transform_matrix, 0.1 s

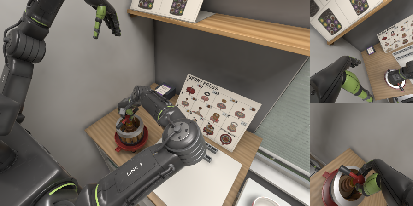R 436 4 1066, 0 0 -100, -1 100 0, 21, tips 16 27 124, 24 63 126, 6 64 125, -11 43 56, -22 41 51. L 499 93 1440, -22 -3 -97, -97 -9 22, 96, tips 15 12 123, 21 -106 124, 4 -106 125, -13 -107 122, -28 -104 102. Base. Camera 107 -417 1651, 58 43 -69, 58 -81 -2
right matrix: -1.000 -0.007 0.003 0.436 -0.007 1.000 0.002 0.004 -0.003 0.002 -1.000 1.066; gripper: 0.021; thumb: 0.016 0.027 0.124; index: 0.024 0.063 0.126; middle: 0.006 0.064 0.125; ring: -0.011 0.043 0.056; little: -0.022 0.041 0.051
left matrix: 0.090 -0.971 -0.223 0.499 -0.996 -0.085 -0.032 0.093 0.012 0.225 -0.974 1.440; gripper: 0.096; thumb: 0.015 0.012 0.123; index: 0.021 -0.106 0.124; middle: 0.004 -0.106 0.125; ring: -0.013 -0.107 0.122; little: -0.028 -0.104 0.102
base: 0.000 0.000 0.000

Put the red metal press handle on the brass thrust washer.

right matrix: -1.000 -0.008 0.001 0.437 -0.008 1.000 0.000 0.004 -0.001 0.000 -1.000 1.067; gripper: 0.024; thumb: 0.016 0.025 0.124; index: 0.024 0.065 0.126; middle: 0.006 0.066 0.125; little: -0.022 0.041 0.050
left matrix: 0.090 -0.971 -0.223 0.499 -0.996 -0.085 -0.033 0.093 0.013 0.225 -0.974 1.440
